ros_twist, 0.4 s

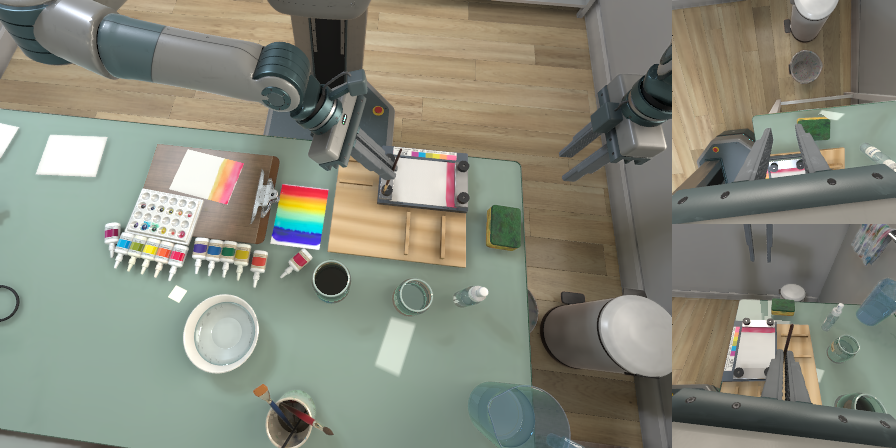R 556 200 192, 9 67 -73, 99 -14 -1, 5. L 496 544 178, 0 0 -100, 100 4 0, 40. Base. Camera 863 145 770, -31 -5 -95, -12 99 -1

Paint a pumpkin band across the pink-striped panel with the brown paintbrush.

right_twist: {linear: {x: -0.024, y: 0.198, z: -0.044}, angular: {x: 0.05, y: 0.00, z: 0.22}}
right_gripper: {position: 0.000}
left_twist: {linear: {x: 0.000, y: 0.000, z: 0.000}, angular: {x: 0.00, y: 0.00, z: 0.00}}
left_gripper: {position: 0.040}
cmd_vel: {linear: {x: 0.000, y: 0.000}, angular: {z: 0.000}}
